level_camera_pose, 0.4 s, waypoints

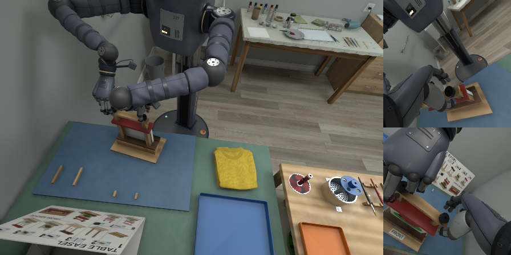R -300 620 566, 0 100 0, -20 0 -98, 46, tips 15 16 124, 24 77 126, 6 77 125, -10 40 66, -22 39 57. L -164 620 527, 0 100 0, -11 0 -99, 46, tips 15 -16 125, 24 -77 125, 6 -78 125, -10 -39 64, -22 -39 59. Base. Camera 922, 5 80 60, 100 -6 0
R425655391500600500480500402046t500500500i500500500m500500500r500500500l500500500 L459655382500600500489500401046t500500500i500500500m500500500r500500500l500500500 B500500500

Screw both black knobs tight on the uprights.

R412644385500600500480500402046t501499500l500500501 L474643387500600500489500401047i501499500m500499500
